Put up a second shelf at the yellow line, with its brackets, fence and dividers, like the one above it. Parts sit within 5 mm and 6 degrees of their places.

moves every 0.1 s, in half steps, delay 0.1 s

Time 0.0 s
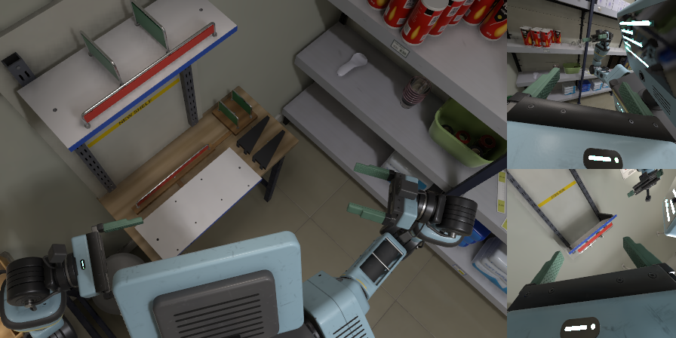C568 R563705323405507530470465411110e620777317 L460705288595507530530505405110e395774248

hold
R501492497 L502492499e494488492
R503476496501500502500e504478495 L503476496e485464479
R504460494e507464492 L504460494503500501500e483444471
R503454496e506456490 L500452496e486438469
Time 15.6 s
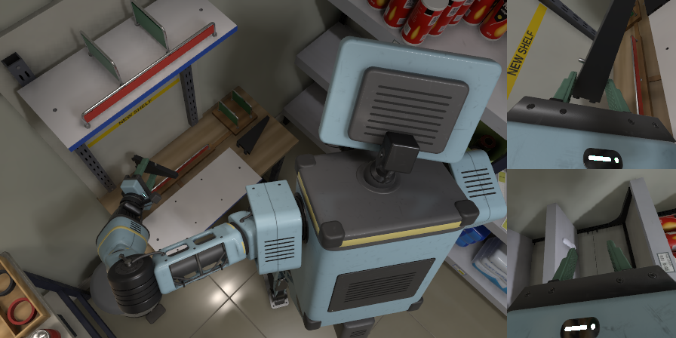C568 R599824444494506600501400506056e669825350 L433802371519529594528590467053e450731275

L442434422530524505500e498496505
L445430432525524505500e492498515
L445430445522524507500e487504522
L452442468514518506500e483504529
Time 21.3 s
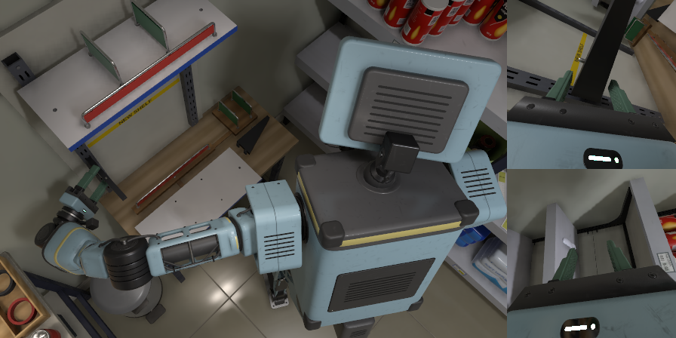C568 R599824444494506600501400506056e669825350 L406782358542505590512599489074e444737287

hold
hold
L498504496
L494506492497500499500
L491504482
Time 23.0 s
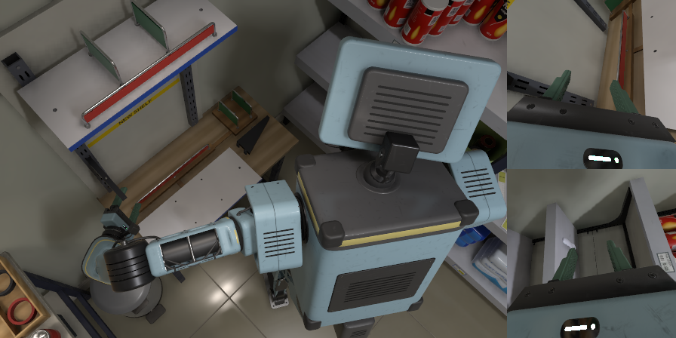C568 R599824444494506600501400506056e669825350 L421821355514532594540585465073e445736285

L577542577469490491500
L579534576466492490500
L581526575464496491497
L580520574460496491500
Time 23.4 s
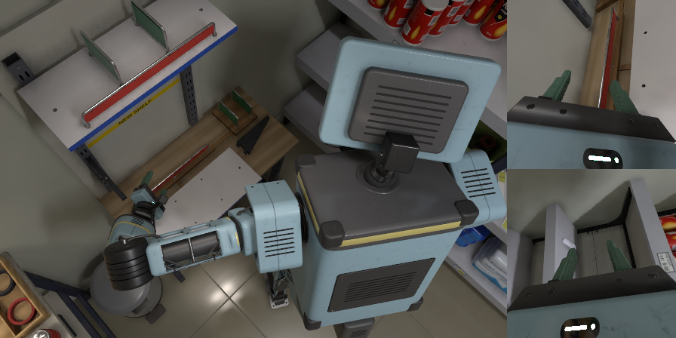C568 R599824444494506600501400506056e669825350 L439829372511553584548571449072e445735286

L577518573455494491500
L570512567453492492500
L564508564452490493500e483542558
L556508561450484494500
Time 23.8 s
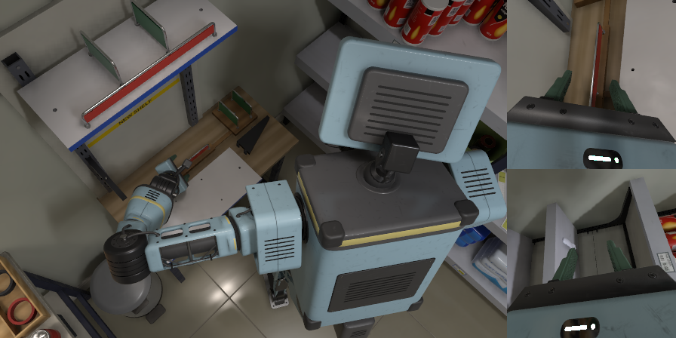C568 R599824444494506600501400506056e669825350 L456832387511577563555548432070e443742291

L553510560450480494497
L554508562449478497500e493572609
L560504564450474499500e505574630
L569504561451474500500
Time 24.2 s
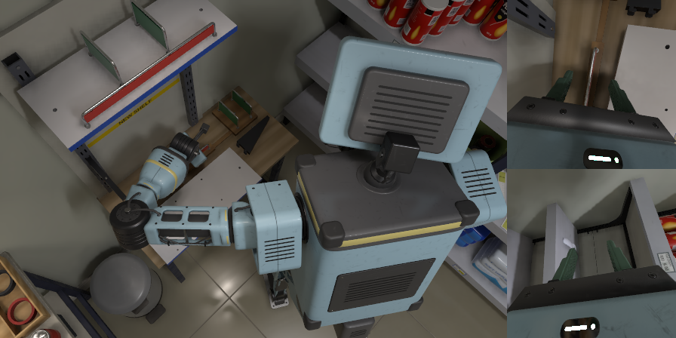C568 R599825444494507600501400507056e669825350 L469834401507595531568518429067e440754312

L577496567455476505500
L588502558457480508500
L593500551462484513500
L599500544468488516500
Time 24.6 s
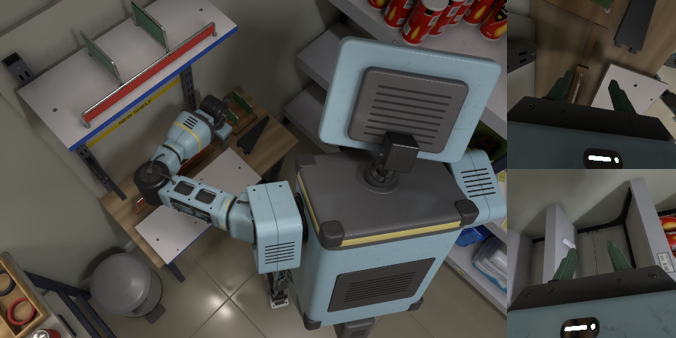C568 R599824444494506600501400507056e669825350 L488834415501600499580499440067e449767344

L603498539472492519500e589514621
L600500532476496519500e592508606
L591502525480498519500
L573514519486500516500
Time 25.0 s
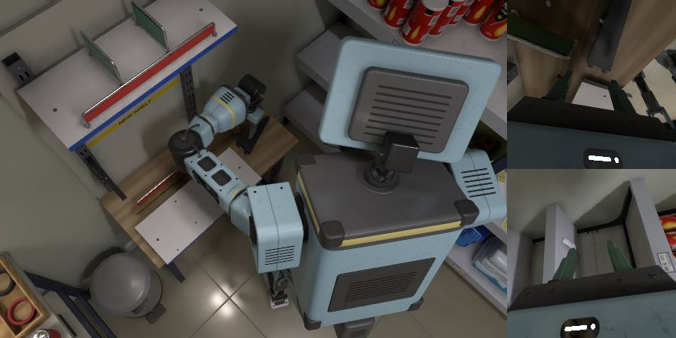C568 R599824444494506600501400507056e669825350 L510834422488597478583498445067e468771371

L547526517492500511500
L520540512496500506500
L503548510
L495546507
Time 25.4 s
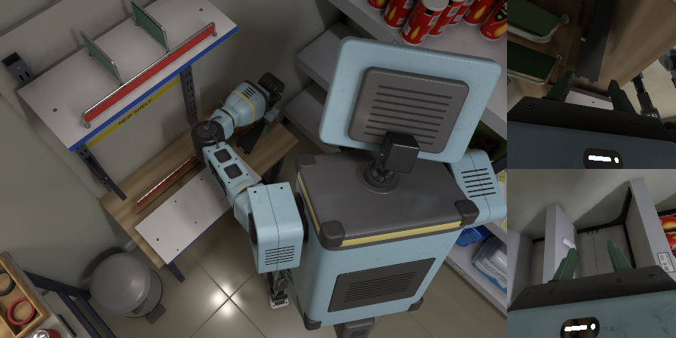C568 R599824444494506600501400507056e669825350 L519840426481594472584501445067e483774381

L494538505
L496524505
L497512504
L498504501
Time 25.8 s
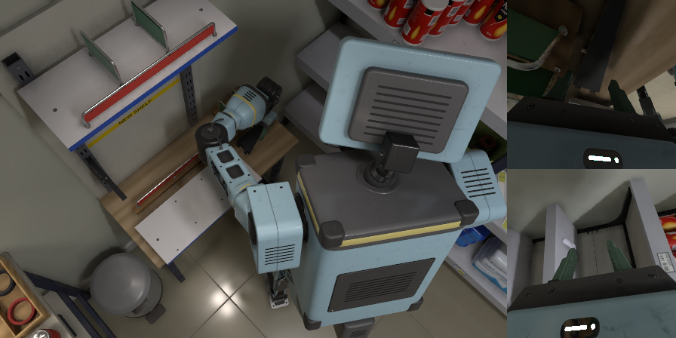C568 R599824444494506600501400506056e669825350 L517847427481594472584501445067e485778381

hold
hold
L500500500
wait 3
L500502500
L499506498
L500508496498502501500
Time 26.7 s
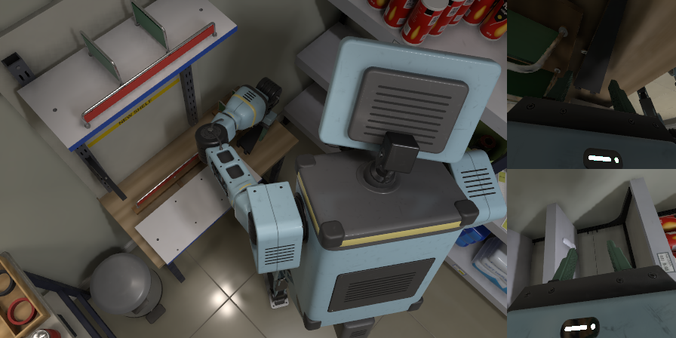C568 R599824444494506600501400506056e669825350 L517848427481594473584501445067e485778381

L500510496
L501510497
L501510497
L502510499
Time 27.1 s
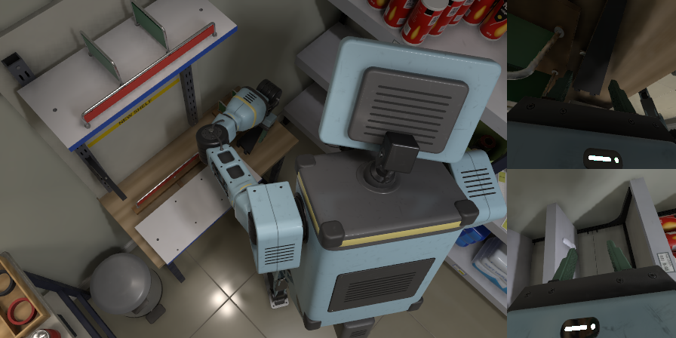C568 R599824444494506600501400506056e669825350 L517850426480594472583501444067e486779380

L500510500
L500510500
L500510500
L500510500
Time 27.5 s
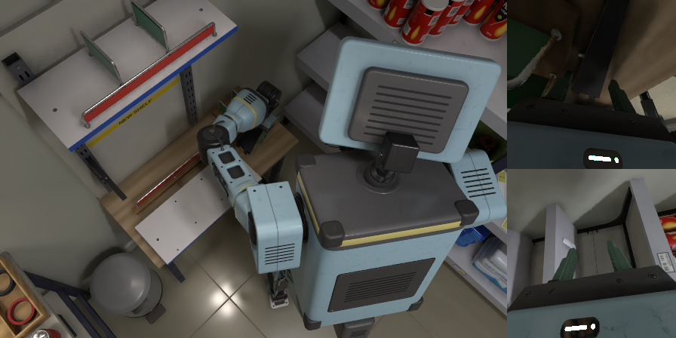C568 R599824444494506600501400506056e669825350 L517852426480594472583501444067e486780380

L500510500
L502508499
L500506500
hold
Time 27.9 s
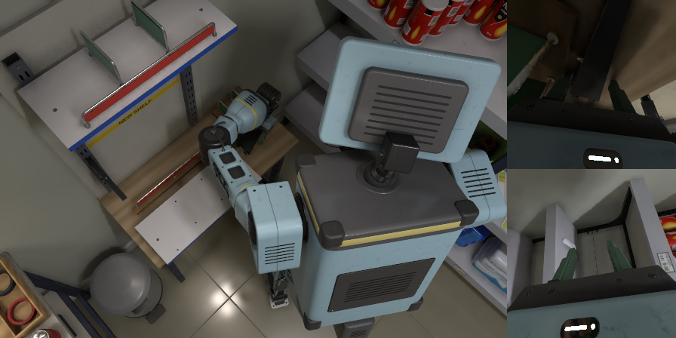C568 R599824444494506600501400506056e669825350 L518854426480594472583501444067e487781380

hold
L500500500500500500460
L500500500500500500460
L500500500500500500460
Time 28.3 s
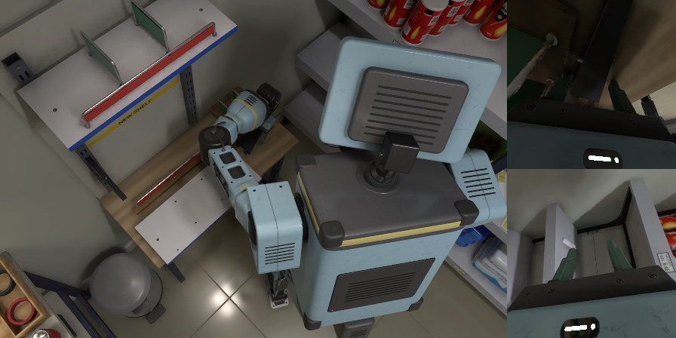C568 R599824444494506600501400506056e669825350 L517855426480594472583501444067e487781380

L500500500500500500460
L500500500500500500490
L500500500500500500490
L500500500500500500490
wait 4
L500496500
L502488499
L504472495
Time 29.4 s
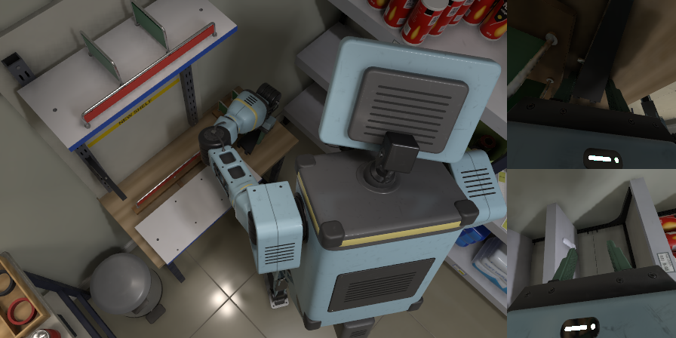C568 R599824444494506600501400506056e669825350 L517854426480594472583501444053e487781380

L505458493
L507444492504504498500
L504434491510510497500
L490430494521518496500
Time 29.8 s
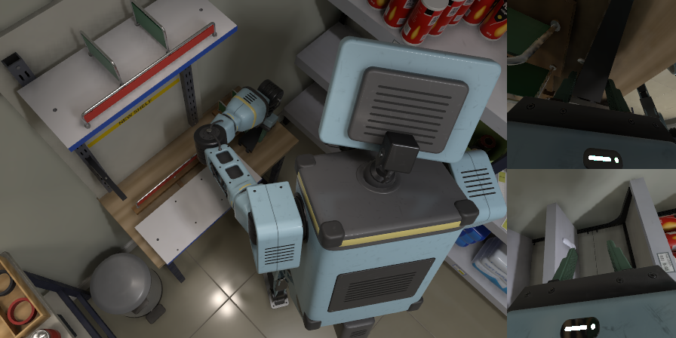C568 R599824444494506600501400506056e669825350 L519846425480594474582502443053e483777380

L474432498530526494500
L460428500537532490500
L450424499540536486500
L445420497540538486500
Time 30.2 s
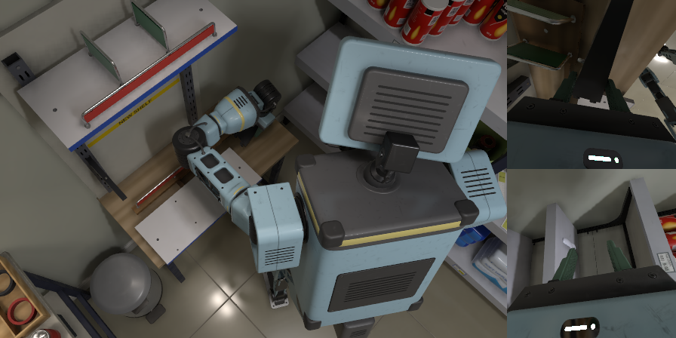C568 R599824444494506600501400506056e669825350 L513830424482598499571512430053e468769371

L441420494541540488500
L446426496544540489500
L452434498544538489500
L456442502545536491500
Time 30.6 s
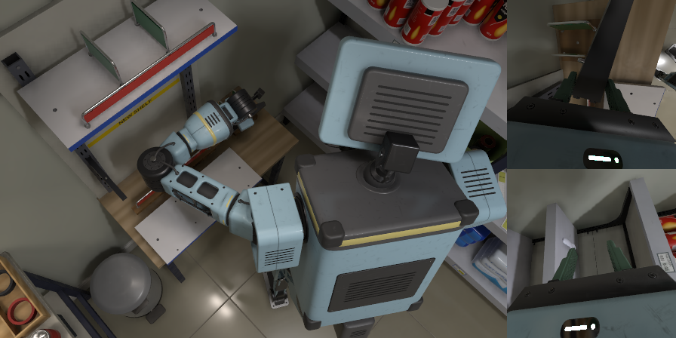C568 R599824444494506600501400506056e669825350 L501813423497594535549532419053e449761349

L461448507547534492500
L466456508550532492500
L469460509551530494500
L473464505552528496500
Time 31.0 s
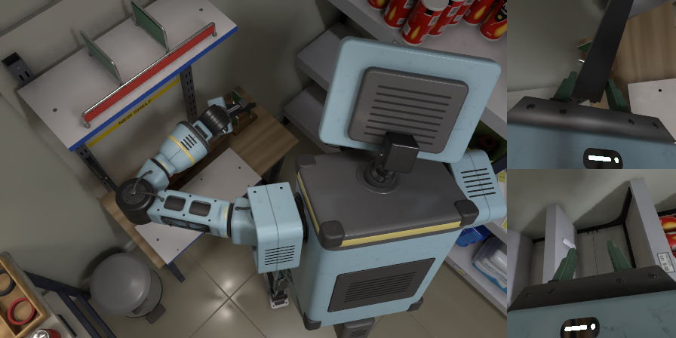C568 R599824444494506600501400506056e669825350 L492801424515575564530558424053e441755325

L475464499554528495500
L475464490555526497500
L478462484553522498500
L488466481540516500500
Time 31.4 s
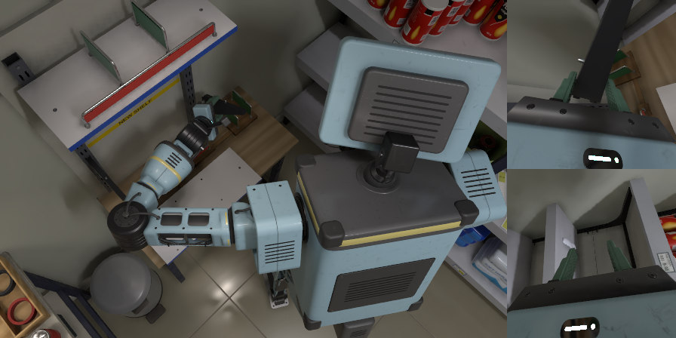C568 R599824444494506600501400506056e669825350 L486793424532545583518584448053e440750309

L491472487527508500500
L493476490522504500500
L495478489522502500500
L494478488520504499500
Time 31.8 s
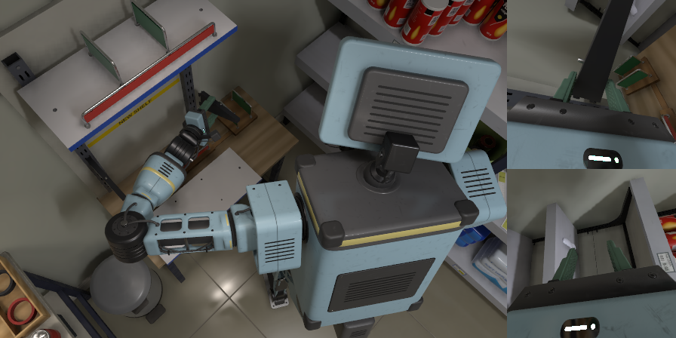C568 R599824444494506600501400506056e669825350 L483787421540524589514594469053e440748303

L490472489521504501500
L484468495521504503500
L481476503516502501500
L481490512
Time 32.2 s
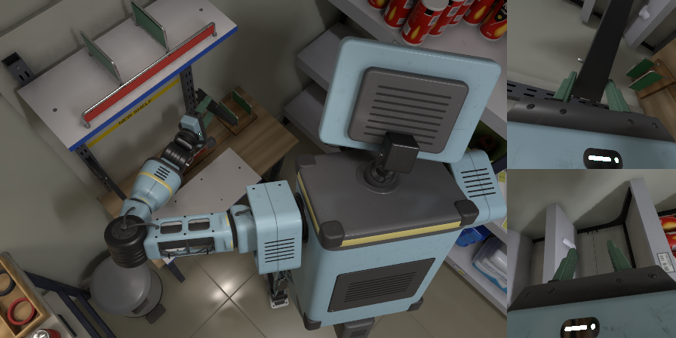C568 R599824444494506600501400506056e669825350 L481781418542509590512598484053e441746300

L488498511502500499500
L494500505
L499498503
hold
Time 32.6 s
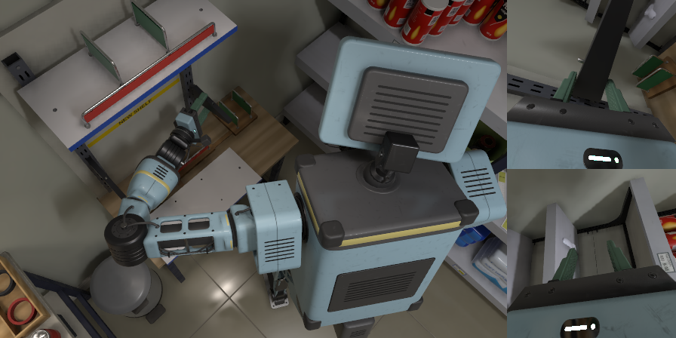C568 R599824444494506600501400507056e669825350 L478780420543506590513598487053e440747301

hold
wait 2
L498500501
L496498505503500501500
L493498508
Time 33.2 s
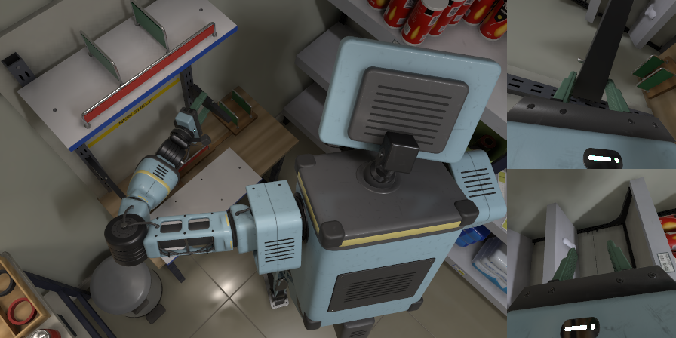C568 R599824444494506600501400506056e669825350 L477780421543506590513598487053e440747301

L491496509
L493496508503500501500
L494498505
L496498505
